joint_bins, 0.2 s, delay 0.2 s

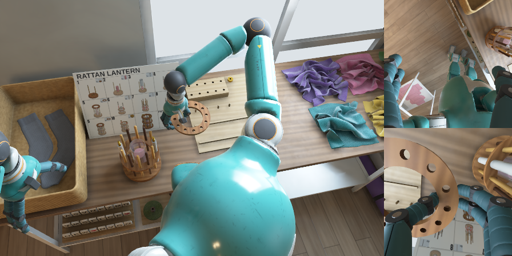R joints 110 78 -96 132 99 -73 8, 344 -210 208, 0 0 -100, 42 91 0, 20, tips 0 -18 145, 12 19 146, -12 19 146. L joints 128 87 -70 107 -51 115 -15, 327 273 496, 0 0 -100, 27 -96 1, 126, tips 0 75 145, 12 -74 147, -12 -74 147. Torso joints 471. Base. Camera -57 245 1162, 30 -42 -85, -78 -63 4

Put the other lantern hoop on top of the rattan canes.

137 103 134 106 141 122 134 11 128 128 128 128 128 128 128 128 128 128 128 128 128 128 128 128 255 128 128 128 128 128 128 128 128 128 128 128 128 128
